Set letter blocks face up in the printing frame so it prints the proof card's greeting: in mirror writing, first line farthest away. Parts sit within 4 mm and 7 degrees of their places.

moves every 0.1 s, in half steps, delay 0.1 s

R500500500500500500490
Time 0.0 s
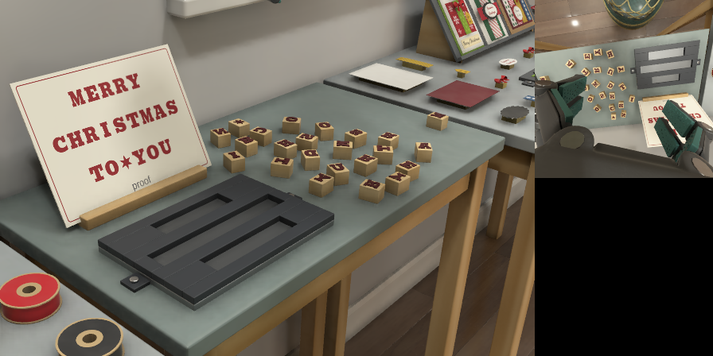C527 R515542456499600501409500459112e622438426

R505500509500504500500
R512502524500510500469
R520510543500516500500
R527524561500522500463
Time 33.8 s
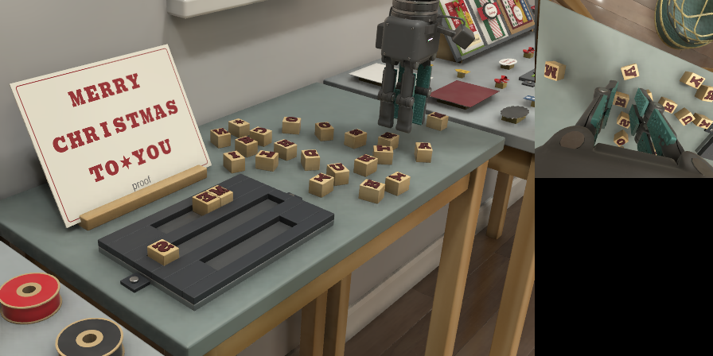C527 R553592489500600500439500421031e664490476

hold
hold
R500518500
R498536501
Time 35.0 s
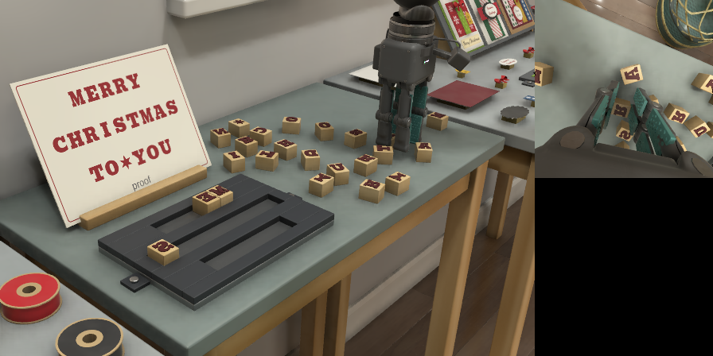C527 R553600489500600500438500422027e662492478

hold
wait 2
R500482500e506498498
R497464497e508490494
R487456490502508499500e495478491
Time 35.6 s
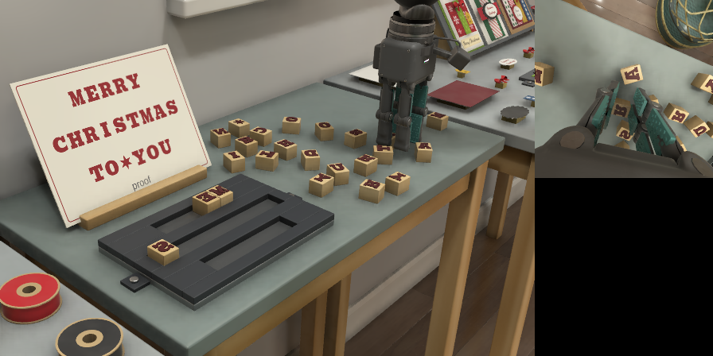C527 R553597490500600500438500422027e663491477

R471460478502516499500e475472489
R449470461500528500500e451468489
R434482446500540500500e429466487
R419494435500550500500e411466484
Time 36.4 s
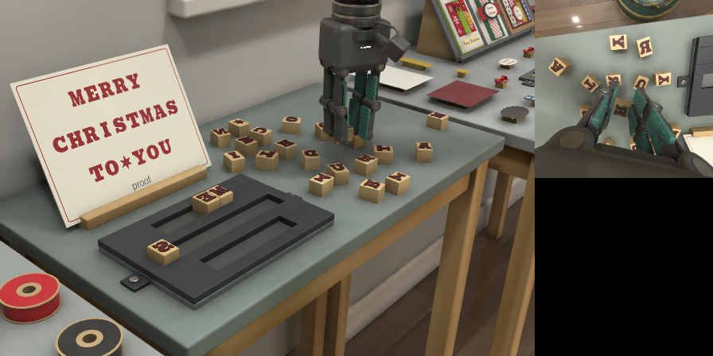C527 R523589466501600500404501474027e629476469

R408500428501556502500e396472457
R407498426500556503500e398474450
R409498425500556503500e398476444
R410498427501556502500e399480441
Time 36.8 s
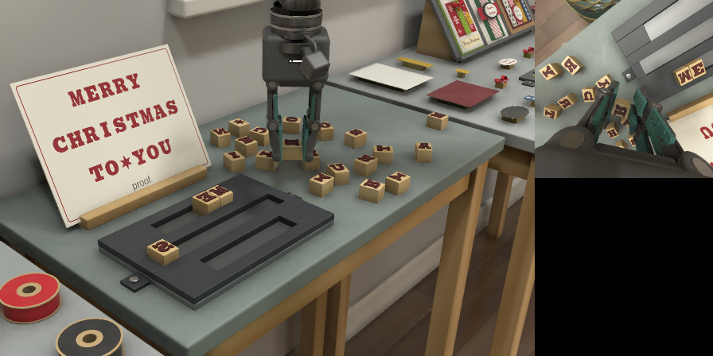C527 R503589449500600500401500516027e606471458

R411500428500556500500e401484437
R415500433498552501500e409488438
R422502438500548503500e419494440
R436504449501538502500e434498449
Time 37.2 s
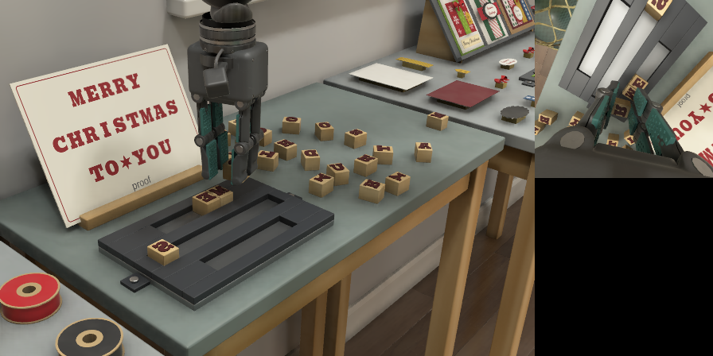C527 R486590436500600500413500550027e585468444

R452506462501530502500e451502460
R469506476498520501500e469502476
R484506487498510501500e483502489
Re493500495
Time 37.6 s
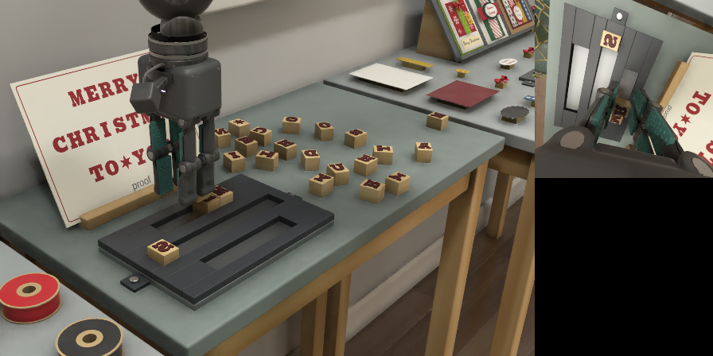C527 R476591429500600500425500566027e577468438

R499502498
hold
hold
hold
R501508502
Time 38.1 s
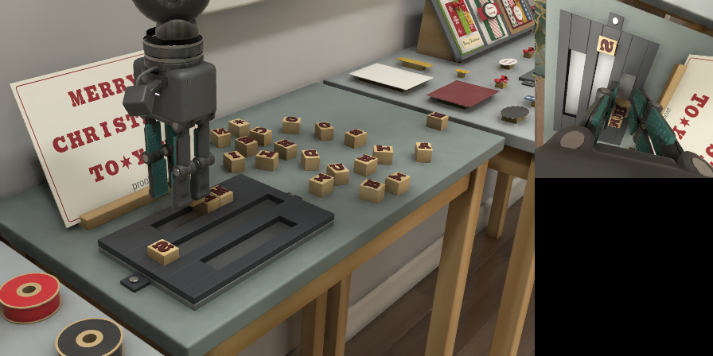C527 R476591428500600500425500566027e577468438

R501518502
R501522502e493510504
R501520502e493510504
R501518502e495508504
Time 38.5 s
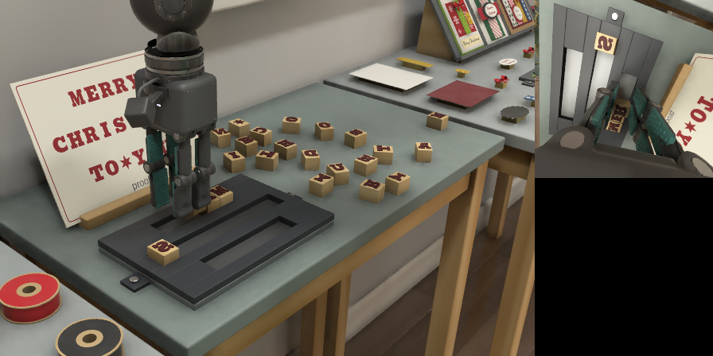C527 R476596429500600500425500566027e575470438

R504518502500500500510e495508504
R503510500500500500507e497504503
R500502500e500502500
R500500500
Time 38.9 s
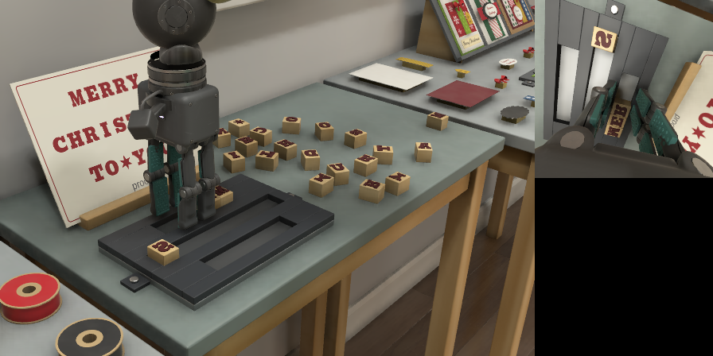C527 R477598429500600500425500566034e575471439

hold
hold
hold
R500480500
R503462500500500500505
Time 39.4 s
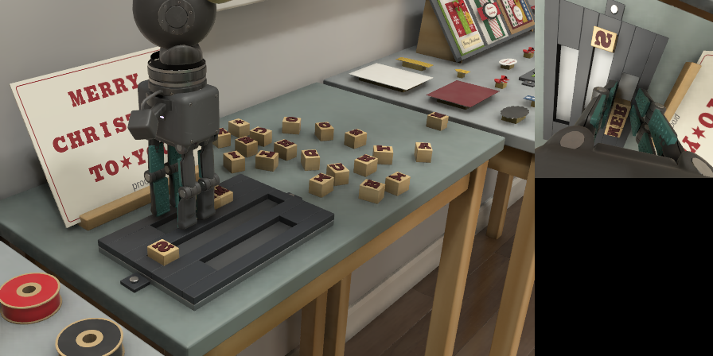C527 R477598429500600500425500566034e575471439

R514466507500492500500e525486511
R530482517500480500500e536496527
R551494533500462500500e553500544
R571494545500448500500e572504557
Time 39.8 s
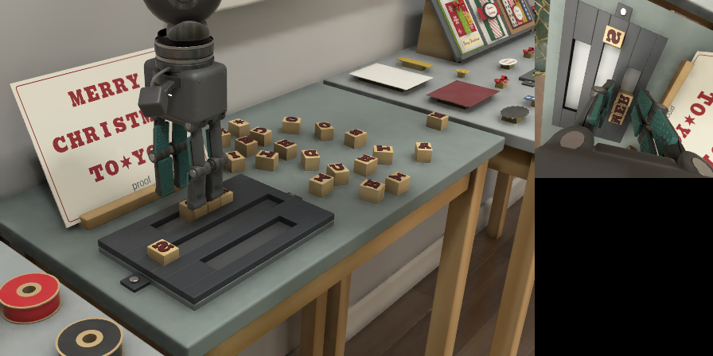C527 R481592432500600500418500558039e584468444

R585496552500440500500e589508566
R593500555500434500500e600516570
R597500560499430498500e605520569
R597500560499430498500e608524564
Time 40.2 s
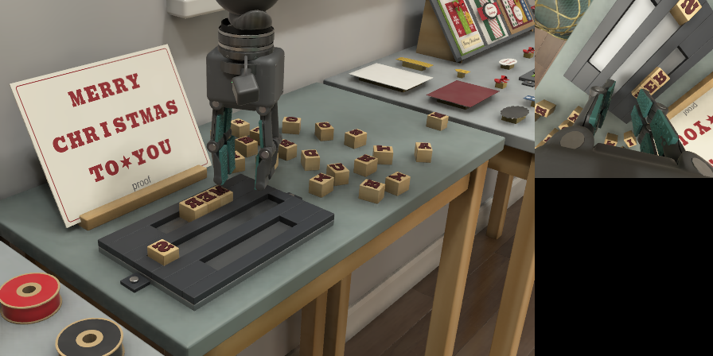C527 R500591443499600500401499514039e605471459

R596500558500432500500e610526557
R597502557502432499500e610530551
R598500558500430497500e613532544
R596500558499430498500e613534538
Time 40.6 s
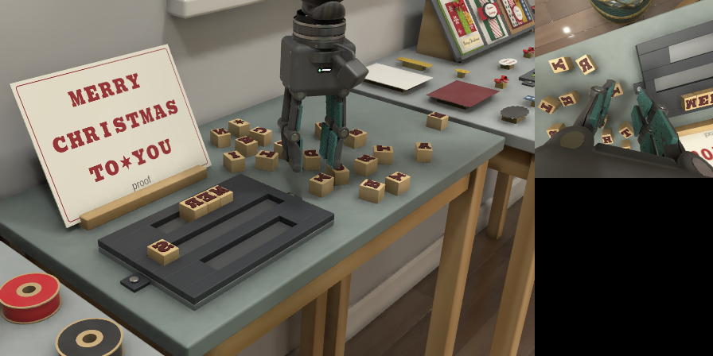C527 R522591456499600500408499462039e631478470

R596500558499430498500e612536531
R597500560502430499500e614536524
R596500558500430500500e612538516
R593500558499432498500e610538510
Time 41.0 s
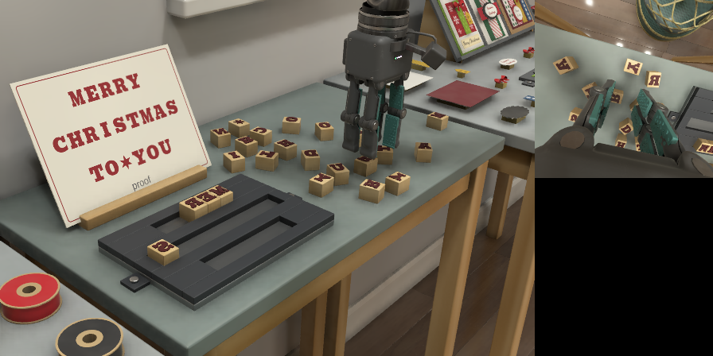C527 R546591471499600500446499416039e657486475

R587502555500436497500e600538505
R577500548502444499500e587534501
R558500535500458500500
R538500523500472500500
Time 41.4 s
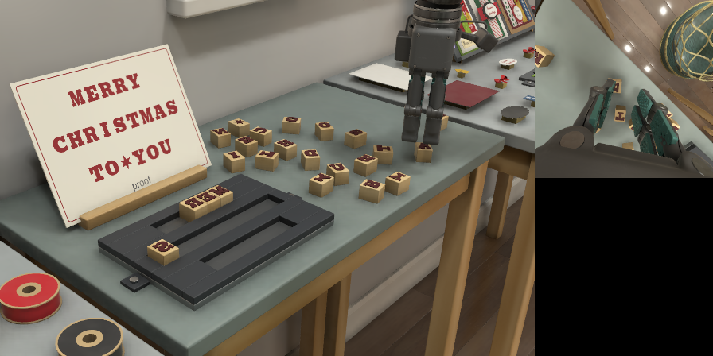C527 R562592481499600500481500402039e677494476

R517500511502484499500
hold
hold
hold
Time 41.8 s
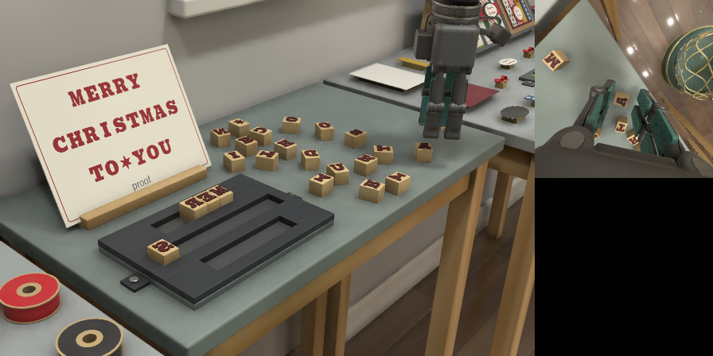C527 R566592483499600500492500400039e679494475

hold
R500518500
R500536500
R500540500e491520511
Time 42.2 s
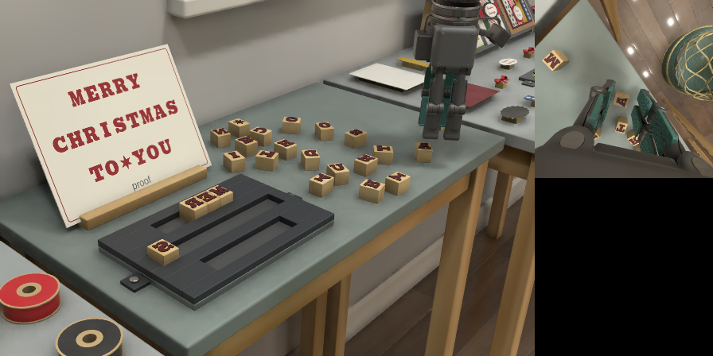C527 R566596483500600500491500400039e678495476

R500530500e495518509
R500516500
hold
R499500498
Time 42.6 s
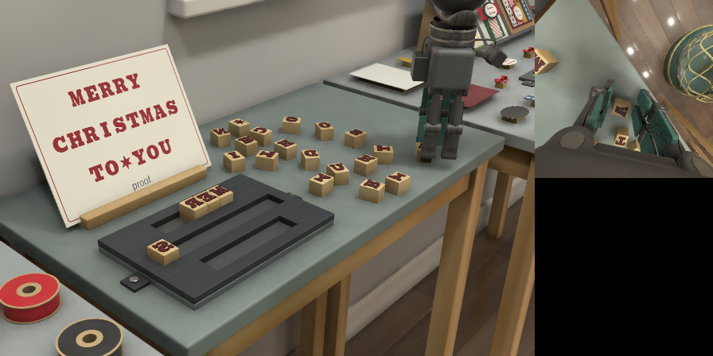C527 R566600483500600500491500400039e677498477

R499500498500500500461
hold
hold
R500498500
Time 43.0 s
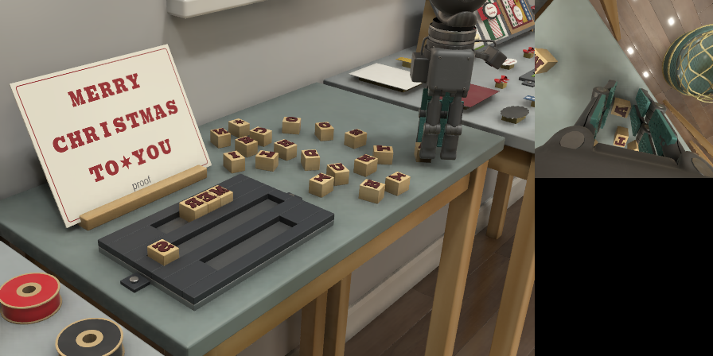C527 R565600483500600500491500400027e677498477

hold
hold
hold
R500482500
R497464497
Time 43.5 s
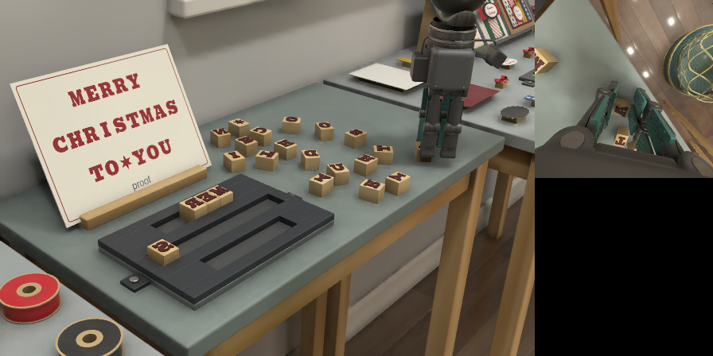C527 R566599483500600500491500400027e678497477

R485456489500496500500
R472458479500492500500e481482495
R454472463499486498500e459486503
R435484447499480498500e434486508
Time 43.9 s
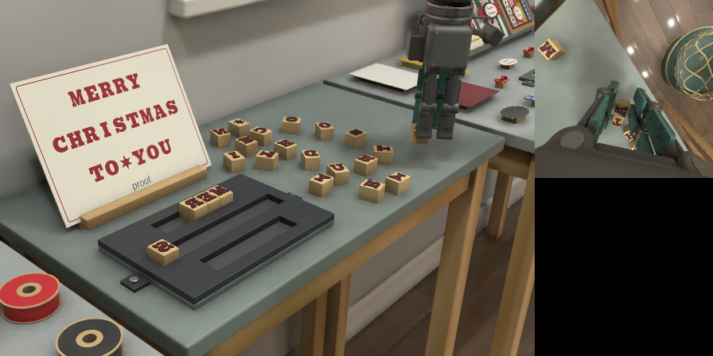C527 R558590477500600500499500400027e673493476

R420494436500476500500e417488510
R413498430500472500500e408490509
R411500428500472500500e404494507
R411500428500472503500e403496503
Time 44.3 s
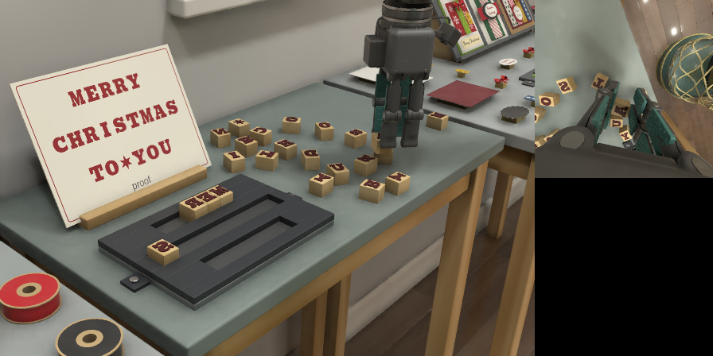C527 R539589461501600500520500402027e653490478

R411500428500472503500e402498498
R411500428498472501500e400500495
R410500430498472501500e399504491
R410500430500472500500e399506488
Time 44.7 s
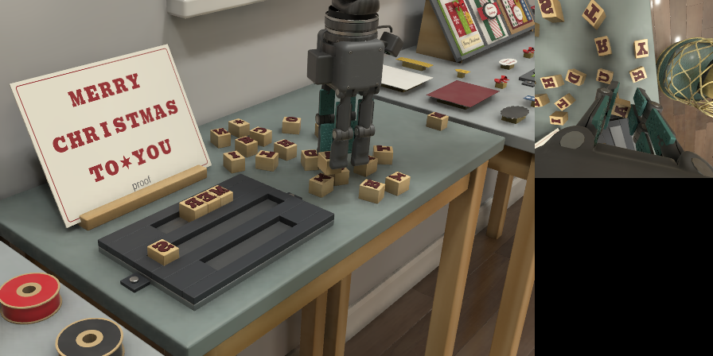C527 R519589446500600500541500409027e630490477

R413500430500472500500e401508484
R411500428500472503500e402510480
R411500428500472503500e403512477
R413500430500472503500e406514475
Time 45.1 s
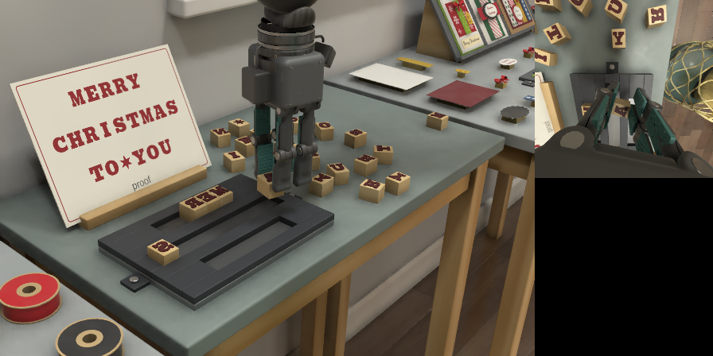C527 R502589432500600500557500418027e607492472

R416502434498474501500e410516471
R424502441500476500500e417516470
R438504450501480502500e434514474
R452506462500486503500e451514481
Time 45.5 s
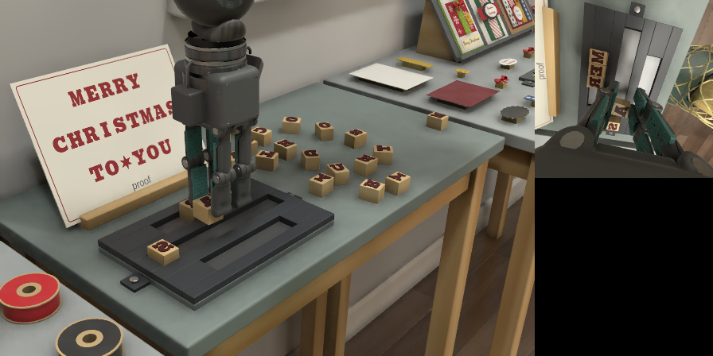C527 R484590417500600500572500431027e589495466

R472508476498492501500
R485506489500494500500
R493504495
hold
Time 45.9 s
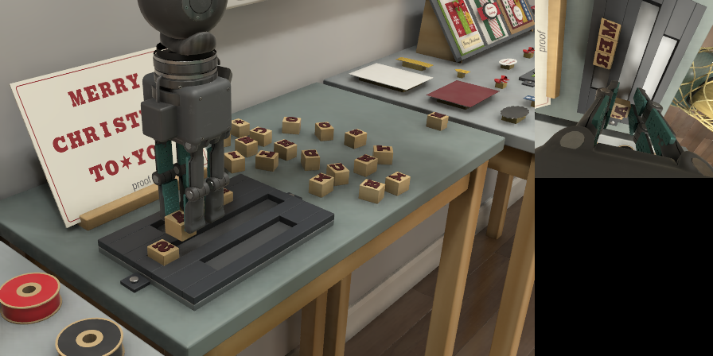C527 R480591415500600500575500434027e584497464

hold
hold
hold
R500508500
R500518500
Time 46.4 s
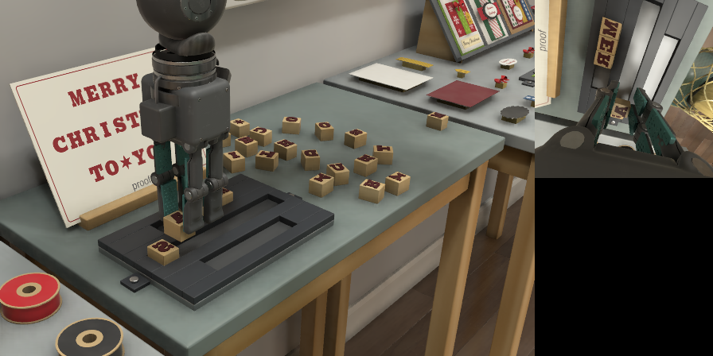C527 R480592415500600500575500433027e584497464

R500522500
R500520500
R497518497e495514504
R496518495500502500510
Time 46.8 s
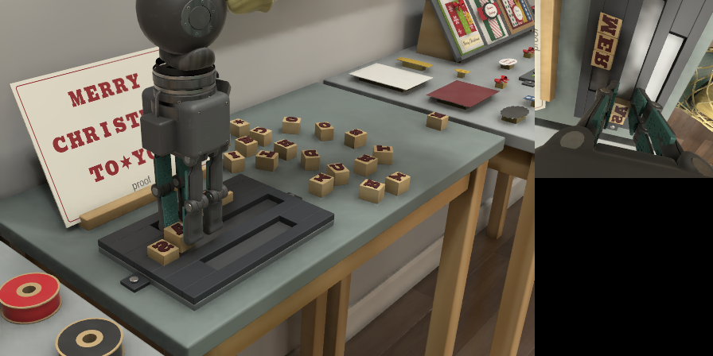C527 R480596415500600500575500433027e582499464

R497512497500502500507
hold
hold
hold
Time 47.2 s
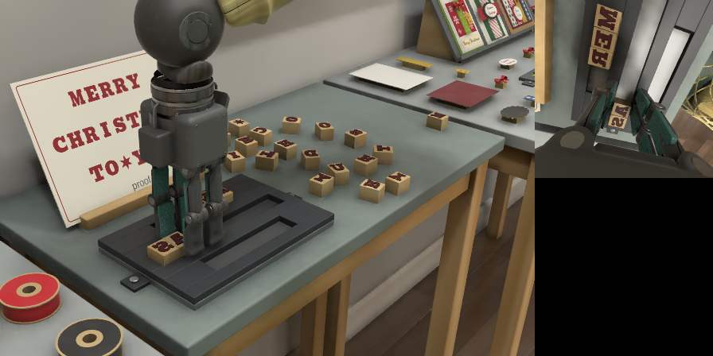C527 R480598415500600500574500433034e582500464

hold
R500480500
R501462502500500500505
R512466511
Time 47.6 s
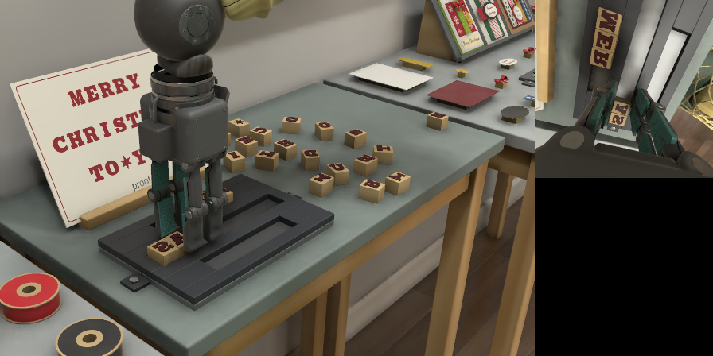C527 R480594415500600500574500433036e583497464

R527482527e537496519
R545492551e558500532
R562496568e576498538
R575496580e593498542
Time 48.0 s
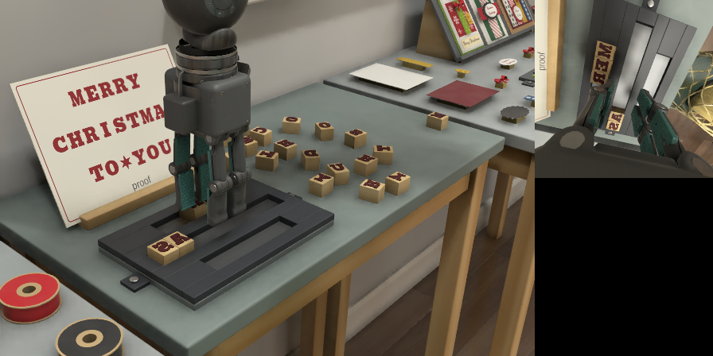C527 R491591427500600500574500433039e595496470

R583500587500500500500e603498542
R583500590e605502538
R583500590e604506533
R583500590e605508529
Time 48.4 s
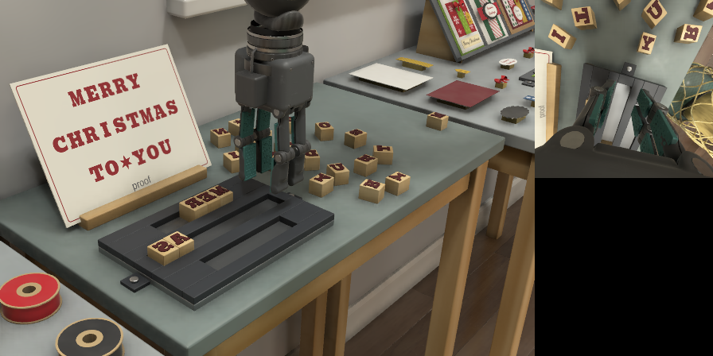C527 R508591445499600500574501433039e618497478

R586500590e603508523
R584500591e602510519
R583498590e600510513
R583500590e599512509
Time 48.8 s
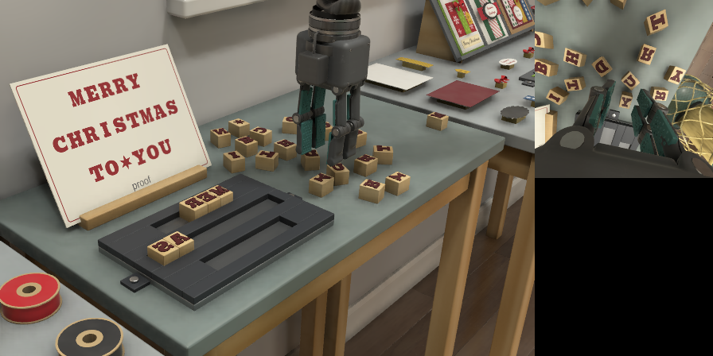C527 R527591465499600500574501433039e641500482

R583500590e596514506
R583500590e592514501
R584500591e590516498
R584500591e587518495
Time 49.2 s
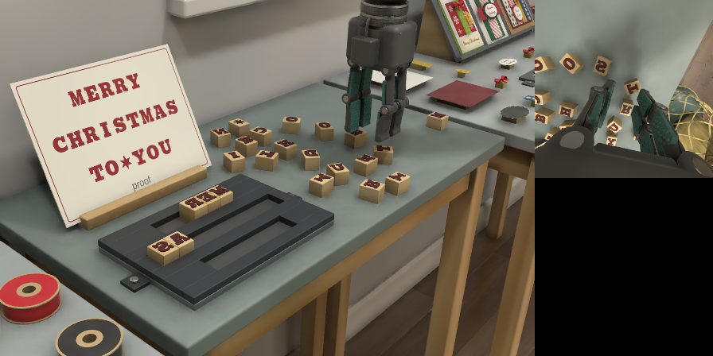C527 R545591485500600500574500433039e662503483

R583500590e580518493
R583500590e576518491
R582500588500502500500e569518489
R576500582e561516488
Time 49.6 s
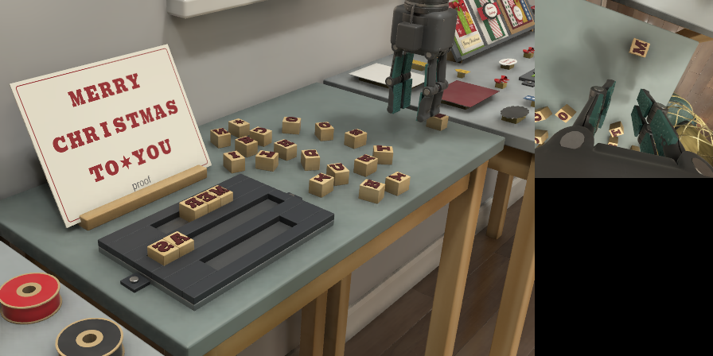C527 R564591505499600500574500432039e679508481

R568500571e551514489
R551500554e533512493
R532500536
R515500518
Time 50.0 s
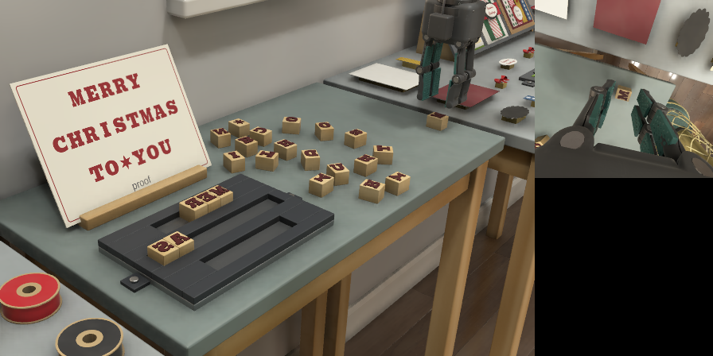C527 R577592518499600500573500432039e688510479

hold
hold
hold
hold
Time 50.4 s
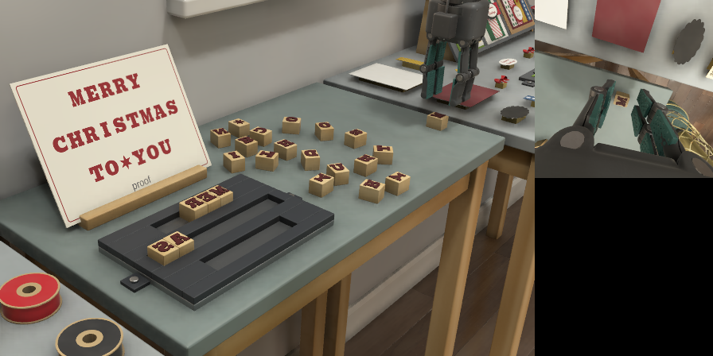C527 R577592518500600500573500432039e688510479

hold
hold
hold
R496498498
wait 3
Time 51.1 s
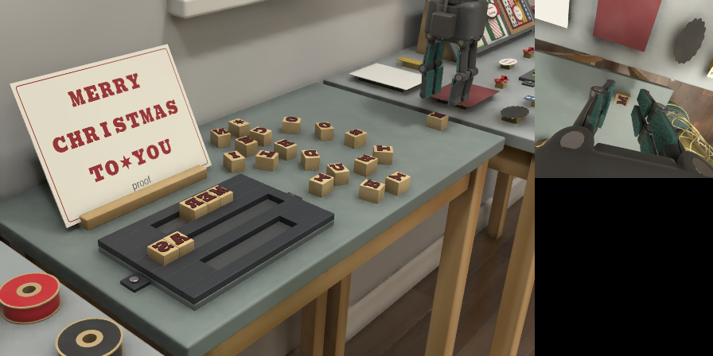C527 R576591518500600500573500432039e688510479

R501518502
R501536502500498500500
R500540500
R500530500e500518506
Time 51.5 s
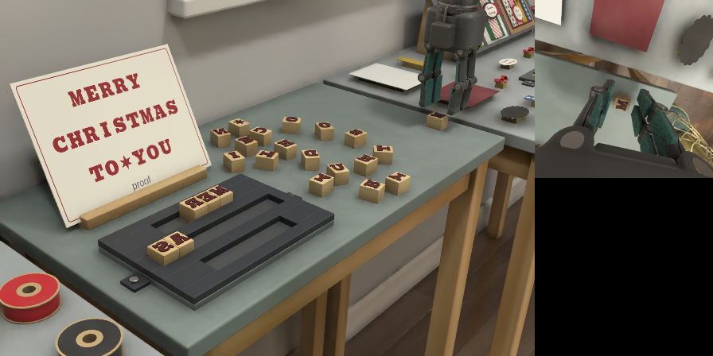C527 R576598518500600500574500433039e687512480

R500516497
hold
R500498500
R500498500500500500461
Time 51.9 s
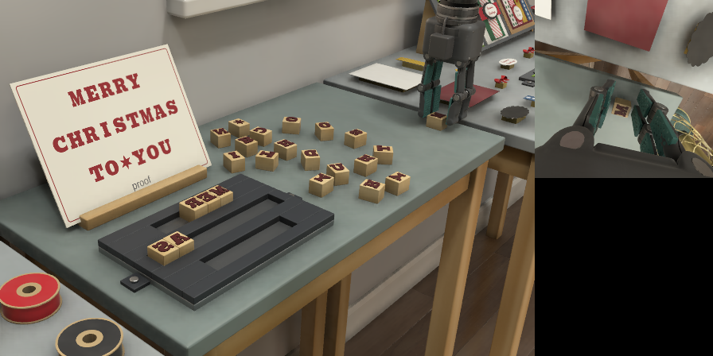C527 R577600518500600500574500433039e687514480

hold
hold
hold
hold
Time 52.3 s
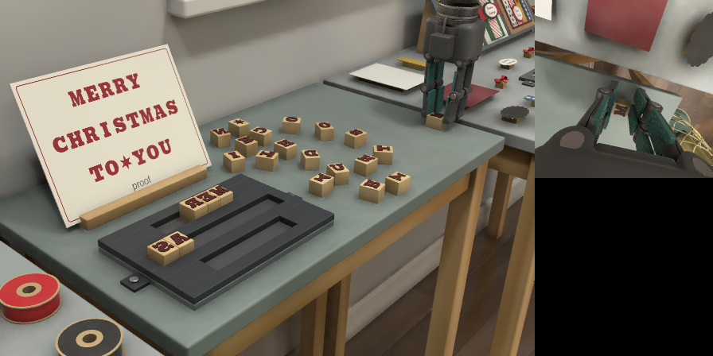C527 R577600518500600500574500433027e688514480

hold
R499482498
R497464497
R487454487
R474458475
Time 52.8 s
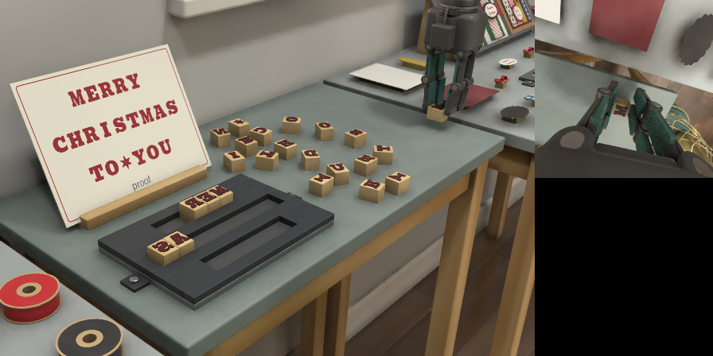C527 R575592516499600500574501433027e687511479

R457470455e471482503
R443484438e460486508
R430494426e448484510
R424498418e438482510
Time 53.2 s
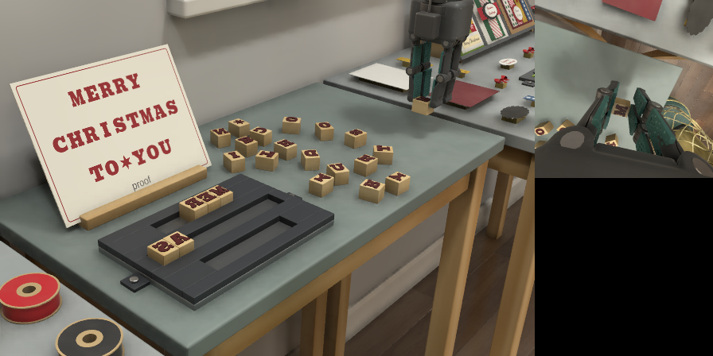C527 R561589502500600500574500433027e679506480

R421498415e432482510
R421498415e428482508
R421500415e423484507
R422500416e420484504
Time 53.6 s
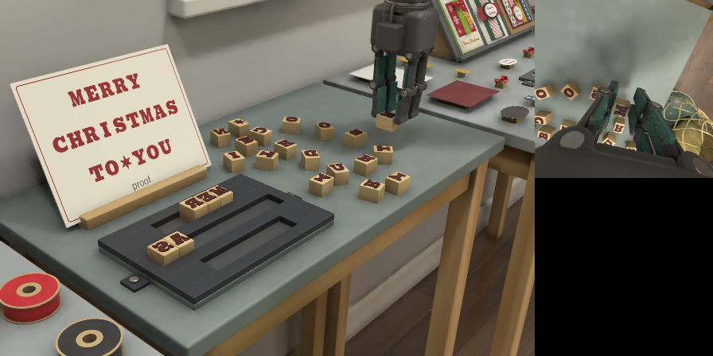C527 R544589484500600500574500433027e663502482

R421500415500500500500e416486502
R421500415e412486498
R422500416e412486495
R422498416e410488492
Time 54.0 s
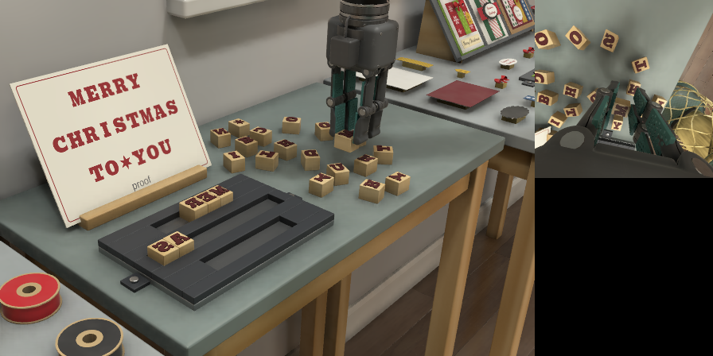C527 R527589465500600501574500433027e643498482

R421498415e407488489
R421500415e406490485
R421500415e405492480
R422500416e405494477
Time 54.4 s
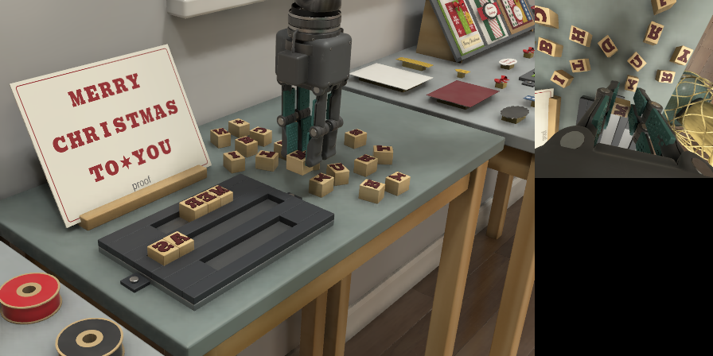C527 R509589446500600500574500433027e622496478

R422500416e407494473
R422500416e406496469
R426500421e411502468
R434502427e421502467
